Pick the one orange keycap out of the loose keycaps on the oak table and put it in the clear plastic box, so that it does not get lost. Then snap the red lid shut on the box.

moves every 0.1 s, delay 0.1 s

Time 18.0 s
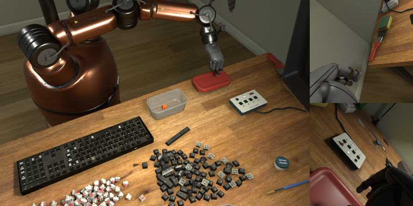C548 R562675454499600500538500407016t513519604i512559606m505536562r491534555e475624474 L573644522500600500403500524081t513510603i518411604m503411605r489410602e478571532

hold
Ri500501500
Rt500494501i500508500m500501505r500500501
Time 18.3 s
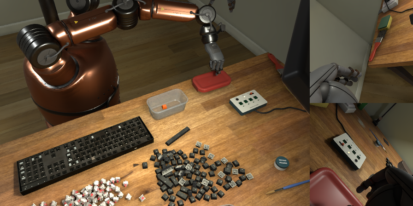C548 R562675454499600500538500407016t513519604i512559606m505536562r491534555e475624474 L573644522500600500403500524081t513510603i518411604m503411605r489410602e478571532

Rt500478501i500523498m499510521r500501513
Rt498462494i501536492m497539534r498521536
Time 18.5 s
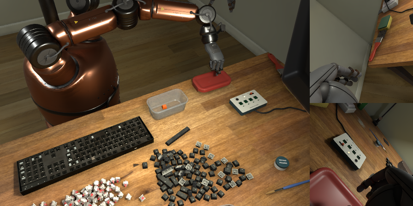C548 R562675454499600500538500407021t513517605i512563606m505537564r491534556e475623474 L573644522500600500403500524081t513510603i518411604m503411605r489410602e478571532

Rt500460488i502542485m497566526r497553540
Rt499469485i503529487m499565509r496575519
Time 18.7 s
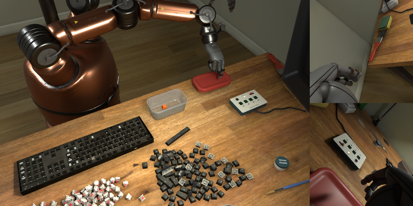C548 R562675454499600500538500407065t512494604i513587602m504555591r490540580e475623474 L573644522500600500403500524081t513510603i518411604m503411605r489410602e478571532

Rt501482487i504517490m500543494r500561499
Rr501532489
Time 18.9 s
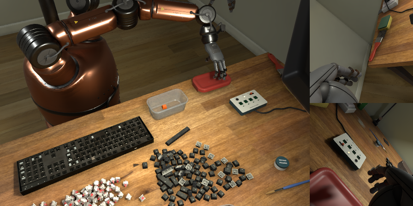C548 R562675454499600500538500407081t512474594i515606593m503601596r488591597e475623474 L573644522500600500403500524081t513510603i518411604m503411605r489410602e478571532

Rr502510493
R500501500t500502502i501494505m500496504r501495504
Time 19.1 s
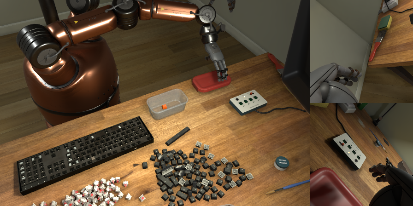C548 R562675454499600500538500407081t512469590i517610590m503610591r489609589e475623474 L573644522500600500403500524081t513510603i518411604m503411605r489410602e478571532

R500506500t500504504i501494505r500496504
R501513501t500504504i500494505r500496504
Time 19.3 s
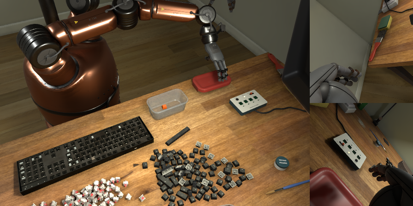C548 R562676454499600500538500407081t513470590i518608592m503608593r490607591e475624474 L573644522500600500403500524081t513510603i518411604m503411605r489410602e478571532

R501520502501500499500t500504503i500494504m500495504r500495503
R501524502m500495504r500496503
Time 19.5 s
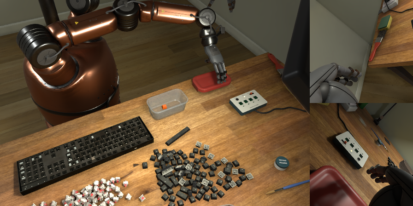C548 R563679454499600500538500407081t512473593i518604595m503606595r490605593e475625474 L573644522500600500403500524081t513510603i518411604m503411605r489410602e478571532

R501522502m500496503
R500518501t500502502
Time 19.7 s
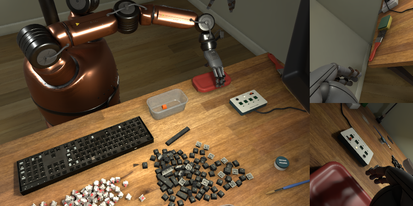C548 R563685455500600501538501407081t513475594i518601597m503602598r490602595e475628474 L573644522500600500403500524081t513510603i518411604m503411605r489410602e478571532

R500515500t500503502
R500511500
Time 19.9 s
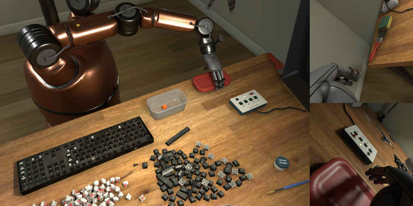C548 R563689455500600501538501407081t513476595i518600597m503601599r490602595e476630474 L573644522500600500403500524081t513510603i518411604m503411605r489410602e478571532

R499507500t500503501i500497501m500498500
Rt500500501i500501500m500499500
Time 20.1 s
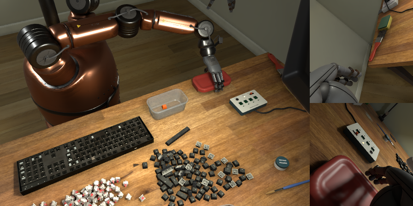C548 R563691455500600501538501407081t513478596i518600597m503601599r490601596e476632473 L573644522500600500403500524081t513510603i518411604m503411605r489410602e478571532

Rt500500501i500501500
Rm500501500
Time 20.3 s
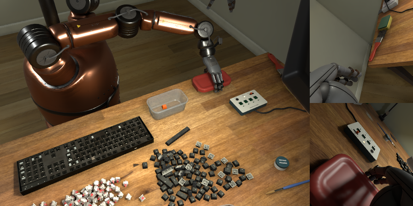C548 R563691455500600501538501407081t513478597i518600598m503600599r490601596e476632473 L573644522500600500403500524081t513510603i518411604m503411605r489410602e478571532

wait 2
R500499500
Rt500500499
R500499499
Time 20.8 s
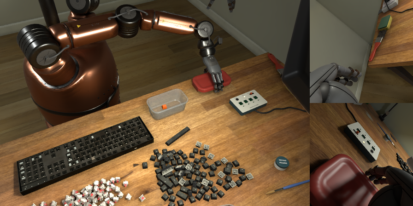C548 R563691455500600501538501407081t513478598i518601598m503601599r490601596e476632473 L573644522500600500403500524081t513510603i518411604m503411605r489410602e478571532

hold
R500499500
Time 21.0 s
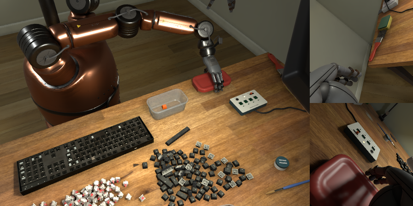C548 R563691455500600501538501407081t513478597i518601598m503601599r490601596e476632473 L573644522500600500403500524081t513510603i518411604m503411605r489410602e478571532

hold
Rt500504503i500493504m500495503r500494504
hold
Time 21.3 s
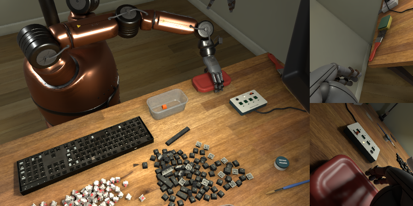C548 R563691455500600501538501407081t513478597i518601598m503601599r490601596e476632473 L573644522500600500403500524081t513510603i518411604m503411605r489410602e478571532

Ri500493504m500495503r500494503
Rt500503501i500494503m500495503r500494503
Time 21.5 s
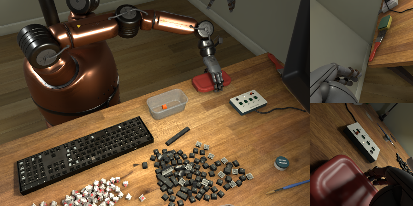C548 R563691455500600501538501407081t513481599i518596600m503598601r490598598e476632473 L573644522500600500403500524081t513510603i518411604m503411605r489410602e478571532

Rt500502501i500495503m500495503r500494503
Rt500502501i500495503m500495503
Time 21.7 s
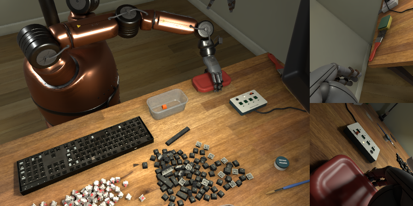C548 R563691455500600501538501407081t513483600i518593602m503595602r490595600e476632473 L573644522500600500403500524081t513510603i518411604m503411605r489410602e478571532

Rt500496498i501500500m500495502r500495501
Rm500495501r500495500
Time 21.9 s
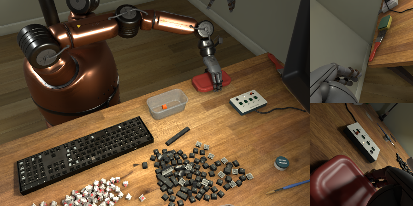C548 R563691455500600501538501407081t513483600i518592603m503592604r490591602e476632473 L573644522500600500403500524081t513510603i518411604m503411605r489410602e478571532

Ri500501499m500495500r500494500
Rm500495500r500494500
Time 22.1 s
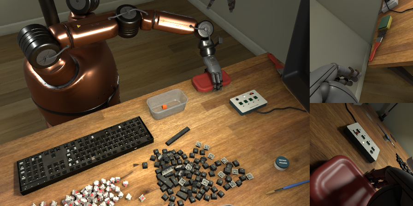C548 R563691455500600501538501407081t513481599i518591603m503589605r490588602e476632473 L573644522500600500403500524081t513510603i518411604m503411605r489410602e478571532

Rm500495500r500494500
Rm500494500r500498500
